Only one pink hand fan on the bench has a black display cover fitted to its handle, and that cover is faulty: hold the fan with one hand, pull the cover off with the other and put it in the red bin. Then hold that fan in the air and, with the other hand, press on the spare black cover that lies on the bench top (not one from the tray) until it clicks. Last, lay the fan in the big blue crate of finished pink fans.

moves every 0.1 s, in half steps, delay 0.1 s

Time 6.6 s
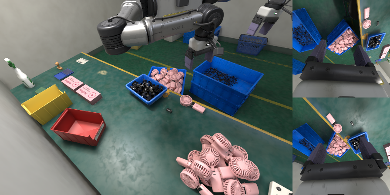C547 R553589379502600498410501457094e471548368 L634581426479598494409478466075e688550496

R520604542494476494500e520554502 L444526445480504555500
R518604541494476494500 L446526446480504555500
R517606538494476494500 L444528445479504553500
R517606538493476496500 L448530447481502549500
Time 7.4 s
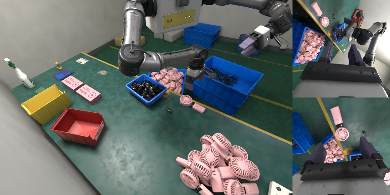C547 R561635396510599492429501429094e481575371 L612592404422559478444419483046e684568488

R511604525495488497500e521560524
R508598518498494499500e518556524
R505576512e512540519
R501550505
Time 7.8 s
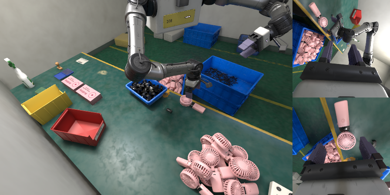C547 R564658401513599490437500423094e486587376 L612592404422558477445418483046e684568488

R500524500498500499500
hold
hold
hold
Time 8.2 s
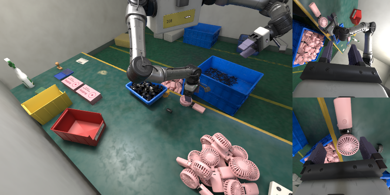C547 R564665402513599489437500423094e487591378 L612592404422558477445418483046e684568488

hold
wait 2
R507504488498500496462
R511512476493500492500
R514522469489500487500
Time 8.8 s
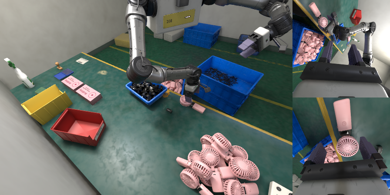C547 R565665400515598488437500423094e486591378 L612592404422558477445418483046e684568488

R515528467487500486500
R513534473493500489500
R510536483
R505530491 L500500500
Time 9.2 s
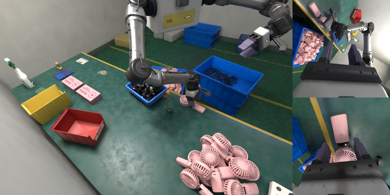C547 R567672394523596482437500423061e485594380 L612592404422558477445418483046e684568488

R502522497
hold
hold
R500500500
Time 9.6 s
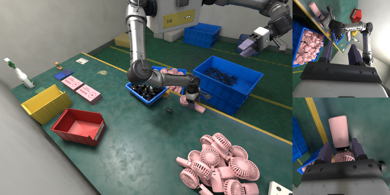C547 R568676393523596482437500423056e486597381 L612592404422558477445418483046e684568488

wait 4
R497500501
hold
hold
hold
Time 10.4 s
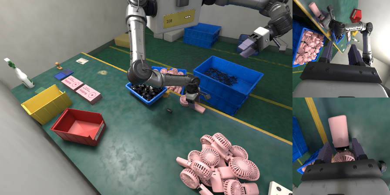C547 R568676393523596482437500423056e486597381 L612592404422558477445418483046e684568488

R500500500498500499460
R500500500498500499460
R499500502500502500460
hold
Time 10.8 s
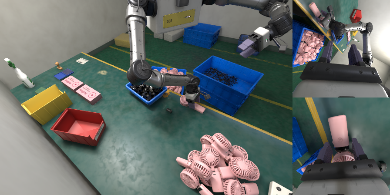C547 R568676393523595481437500423056e485597381 L612592404422558477445418483046e684568488

R500500500500500500500
R501500498500498500460
R500500500500500500490
R500500500500500500490
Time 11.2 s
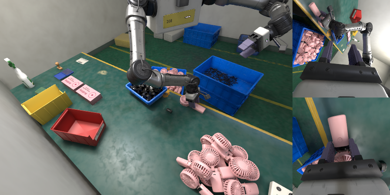C547 R568676393523595481437500423042e485597381 L612592404422558477445418483046e684568488

R500498500500500500490
R500486500e502486492
R503466499500498500500
R507440500500492496500
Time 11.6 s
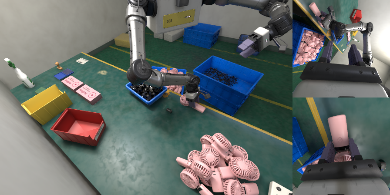C547 R568674393524595481436500423042e486596381 L612592404422558477445418483046e684568488

R512422500503482490500
R515416502505474484500
R520420502504468481500e477448475
R521426503501464478500e480450479
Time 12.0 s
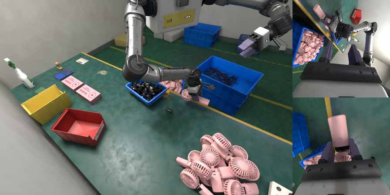C547 R570657394534593487449507414042e482588377 L612592404422558477445418483046e684568488

R521432503501464478500e478454483
R520436505500466477500e480458486
R521438503499466474500
R521438503499468474500
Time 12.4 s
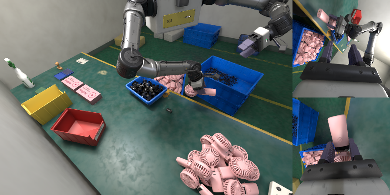C547 R575643394551586498475513404042e478578373 L612592404422558477445418483046e684568488

R521438503497468473500
R523438504495468472500
R523436504494470471500
R523432504493472473500
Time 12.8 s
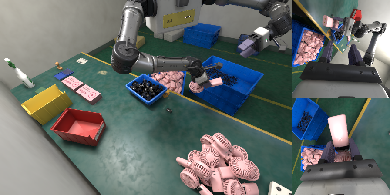C547 R580629395567574511502513401042e474570371 L612592404422558477445418483046e684568488

R524428502491472472500e500442488 L498502499
R524422502492474470500e507428488 L484508495
R522418501493476473500e512426491 L471516490
R515430502495484481500e510434494 L459520488
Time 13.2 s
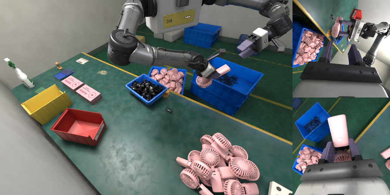C547 R585613396578559521523504403042e474558368 L610593403422558477445418483046e684569487

R508448502497492489500 L452524486
R503472502 L451526485
R500492500500500500500 L452526486
L459522488
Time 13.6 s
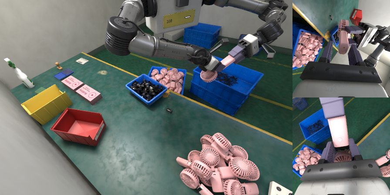C547 R586604396580554524529500404042e476547368 L600599400422558477445418483046e681572480

L467518490
L474514492
L481510493
L490506497
